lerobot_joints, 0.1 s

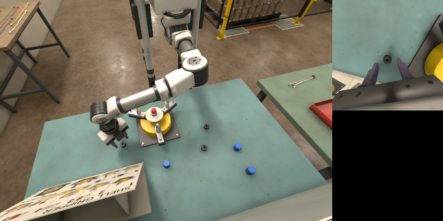R joints 0 96 98 88 84 82 -121, 654 -387 49, 1 0 -100, -56 83 0, 50. Torso joints 645. Base. Camera 998 -224 679, -58 10 -81, 24 97 -5
{"j1.pos": -0.3, "j2.pos": 96.3, "j3.pos": 98.5, "j4.pos": 88.1, "j5.pos": 83.7, "j6.pos": 82.0, "j7.pos": -121.2, "grip.pos": 46, "t1.pos": 644.7, "forward.pos": 0.0, "left.pos": 0.0, "turn_left.pos": 0.0}

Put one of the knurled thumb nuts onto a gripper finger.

{"j1.pos": -0.2, "j2.pos": 96.0, "j3.pos": 98.8, "j4.pos": 88.1, "j5.pos": 84.0, "j6.pos": 81.6, "j7.pos": -121.3, "grip.pos": 46, "t1.pos": 644.7, "forward.pos": -0.1, "left.pos": -0.1, "turn_left.pos": 0.0}
